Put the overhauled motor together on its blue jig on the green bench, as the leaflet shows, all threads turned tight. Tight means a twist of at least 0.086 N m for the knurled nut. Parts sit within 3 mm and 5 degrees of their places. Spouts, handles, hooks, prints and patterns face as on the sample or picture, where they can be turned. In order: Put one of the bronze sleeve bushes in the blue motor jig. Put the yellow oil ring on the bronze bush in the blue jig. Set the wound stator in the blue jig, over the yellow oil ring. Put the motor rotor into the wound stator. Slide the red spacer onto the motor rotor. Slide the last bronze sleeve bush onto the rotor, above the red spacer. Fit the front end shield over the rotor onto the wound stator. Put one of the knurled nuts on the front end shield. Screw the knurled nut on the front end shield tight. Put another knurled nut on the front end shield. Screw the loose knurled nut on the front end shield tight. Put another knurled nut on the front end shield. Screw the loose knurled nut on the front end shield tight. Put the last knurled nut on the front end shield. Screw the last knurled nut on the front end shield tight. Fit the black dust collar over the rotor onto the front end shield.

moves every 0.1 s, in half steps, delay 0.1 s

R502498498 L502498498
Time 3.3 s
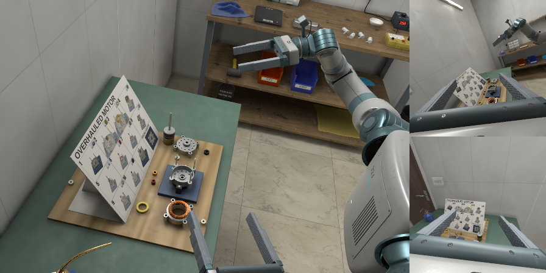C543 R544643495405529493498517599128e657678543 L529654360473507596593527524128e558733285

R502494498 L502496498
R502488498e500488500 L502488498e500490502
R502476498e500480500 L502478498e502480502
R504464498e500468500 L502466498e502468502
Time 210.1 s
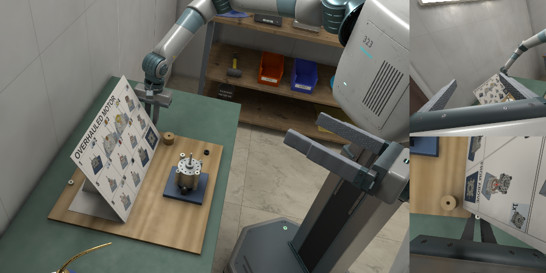C543 R480733506497599490403500523015e533622567 L556597369425507565565527571128e622675322

R559402491
R571398487500498500500
R571408469500476498500e512460523
R563424440502440498500e487472493
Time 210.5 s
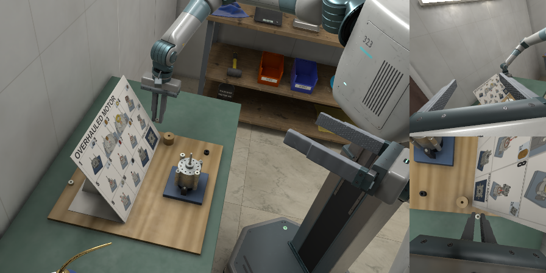C543 R489718505497599490403499523015e537615575 L556597369425507565565527571128e622675322

R552442409502402498500e460484461
R540458392502378498500e442496435
R533470382500364498500e432500418
R527474383500360500500e429502404
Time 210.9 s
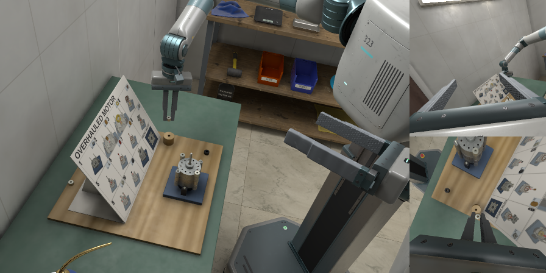C543 R498708490503600491405500468015e530613566 L556597369425507565565527571128e622675322

R527478383500358500500e428500394
R526478385500358500500e431500388
R526478385500358500500e435496381
R522478386500358500500e440496375
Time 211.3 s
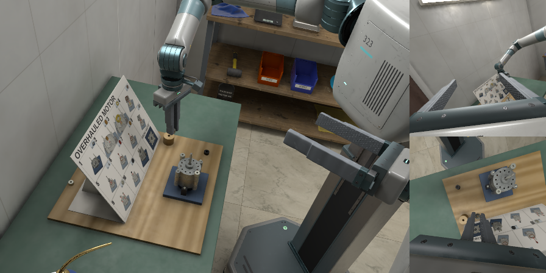C543 R502705471509600496461500408015e518613548 L556597369425507565565527571128e622675322

R522480386500358500500e446494370
R522482386500358500500e451488362
R520488390500364500500e462494367
R519498396500372500500e470498374
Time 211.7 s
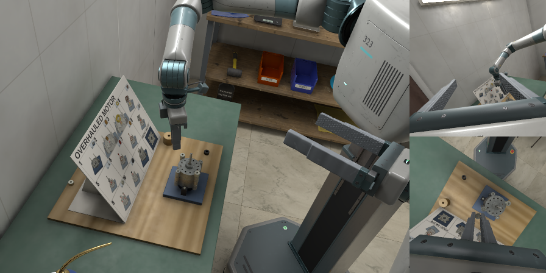C543 R505702451509600504542500409015e510611526 L556597369425507565565527572128e622675322

R515512418500398500500e483510399
R509526449500434500500e492516432
R504528478498468500500e497514466
Re499512486
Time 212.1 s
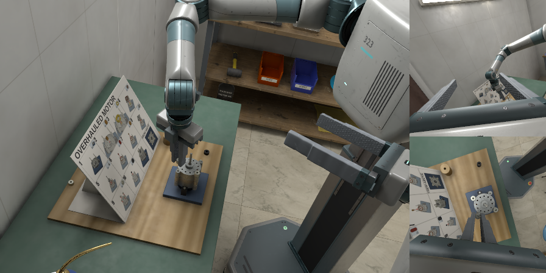C543 R507704438506599509584500445015e508612513 L556597368425507565565527572128e622675322

R502508500
hold
hold
hold
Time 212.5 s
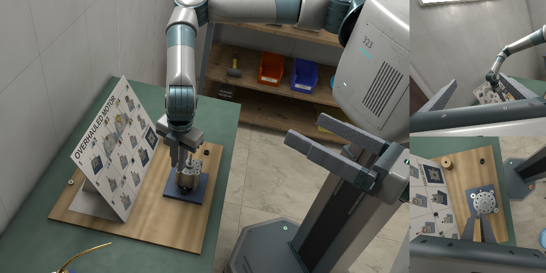C543 R507706437505600508585500447015e507613513 L556597368425507565565527571128e622675322

hold
hold
R500500504
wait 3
R502504502502498502500
R502508502
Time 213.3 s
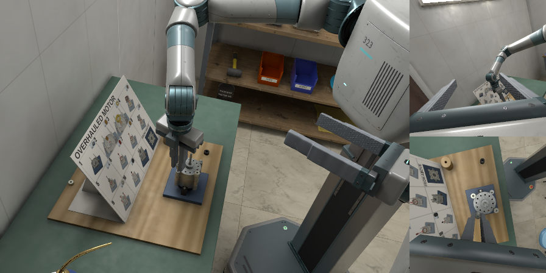C543 R507707437505600508585500447015e508613513 L556597368425507565565527571128e622675322

R502514502
R500514502500500500500
R502514502
R502514502
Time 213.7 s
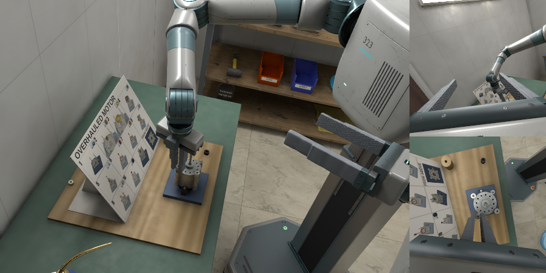C543 R507709437505599509585501448015e508615512 L556597368425507565565527571128e622675322

hold
hold
R502504502
hold
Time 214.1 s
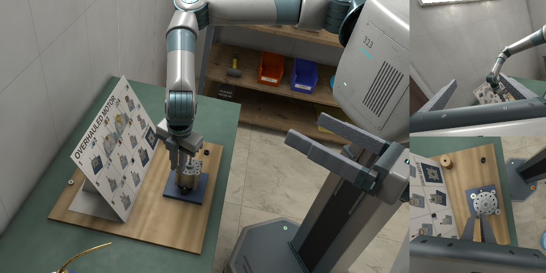C543 R507710437505599509585501448015e508615512 L556597369425507565565527571128e622675322

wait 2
R500504502498550500500
R500504502498598500500
R500504504498636500500
R500504504498646502500
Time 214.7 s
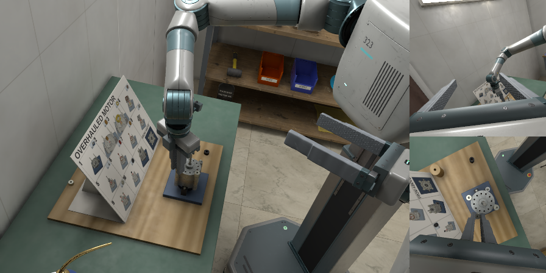C543 R507710438508599506556501417015e508617514 L556597368425507565565527571128e622675322

R500504504498648502500
R502504504498646502500
R502504504498642500500e511518533
R502504504500640500500e515528535
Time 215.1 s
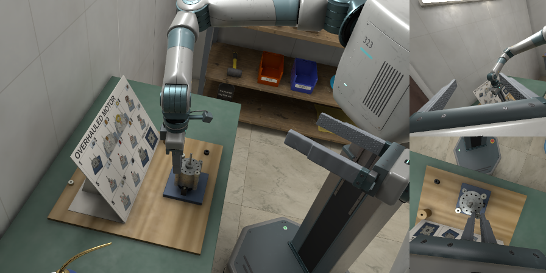C543 R507710438509600498475500403015e510621521 L556597369425507565565527571128e622675322

R502504504500638500500
R502504504498638500500
R504504504498636502500
R504504504500636502500
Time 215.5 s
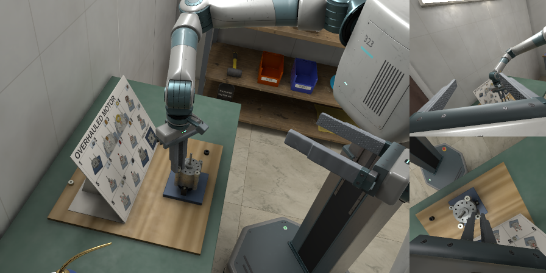C543 R507710438505600492413500451015e513625527 L556597369425507565565527571128e622675322

R504504504500636502500
R504504502500638500500
R504504502500638500500
R504504502500638500500
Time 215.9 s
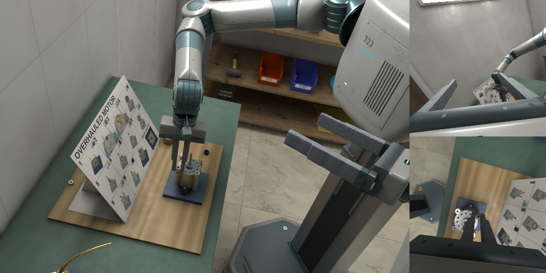C543 R508710438497600491404500528015e515631528 L556597369425507565565527571128e622675322

R504504502500638502500e509536485
R504504502500638502500
R504504500500640502500
R504504500498644502500
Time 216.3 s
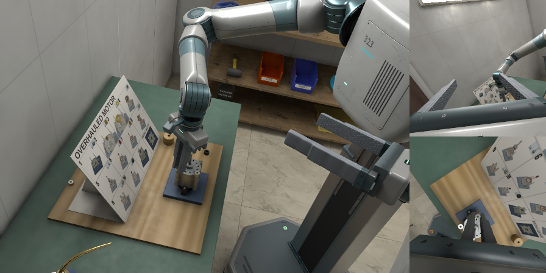C543 R508710438491600496454499589015e517637526 L556597368425507565565527571128e622675322

R504504500498648500500
R502504500498650500500e513546463
R502504500500650500500
R502504500498650500500
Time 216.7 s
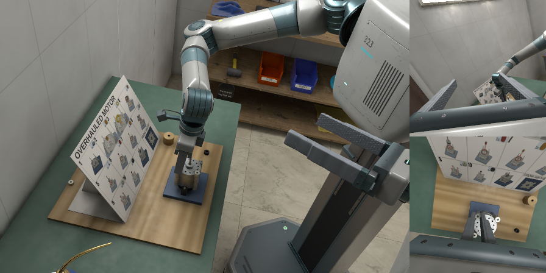C543 R508710438491599504537499593015e519644520 L556597368425507565565527571128e622675322

R502504500498648502500
R502504500498612502500
R502504500500564502500
hold
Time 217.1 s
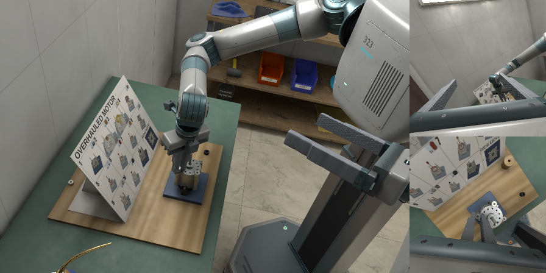C543 R508710437495599509588500548015e521651515 L556597368425507565565527571128e622675322

hold
R502504502498502500500
hold
hold
R502504502498452498510
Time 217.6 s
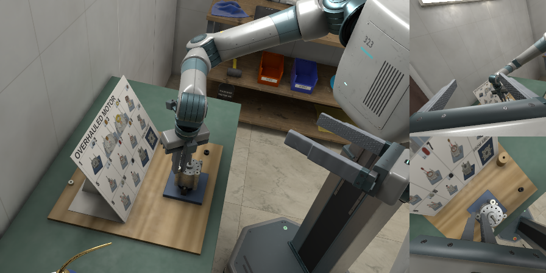C543 R508710437495599509589500546015e521651515 L556597368425507565565527571128e622675322

R502504504496402496508
R502504504493364495500
R501498506495354492500
R502496504497354490500e480450526
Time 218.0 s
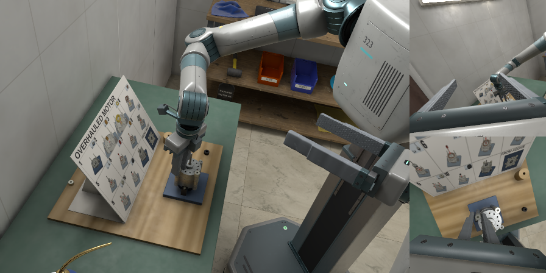C543 R508711438494600503543499590023e519646520 L556597368425507565565527571128e622675322

R502496502499356490500
R500498500499358490500
R500498500501358492500
R500498502501356494500
